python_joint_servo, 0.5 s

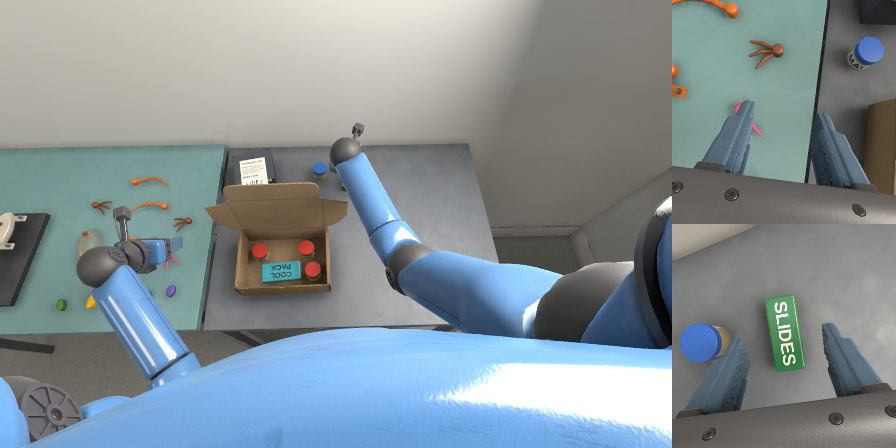R joints -11 22 66 -15 -66 -146, 653 -153 84, 42 -15 -89, -33 -94 0, 66. L joints 29 -7 111 21 -78 142, 476 344 146, 55 -9 -83, -16 -99 0, 51. Torso joints 787. Base. Camera 92 -11 892, 43 -8 -90, -18 -98 0
right.servo_j([-0.198, 0.388, 1.156, -0.253, -1.149, -2.552])
right.gripper.move(0.066)
left.servo_j([0.500, -0.117, 1.946, 0.362, -1.357, 2.487])
left.gripper.move(0.051)
torso.move(0.787)
base.move(0.000, 0.000, 0.000)

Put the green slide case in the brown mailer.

right.servo_j([-0.194, 0.408, 1.070, -0.261, -1.080, -2.535])
left.servo_j([0.500, -0.116, 1.944, 0.362, -1.357, 2.487])
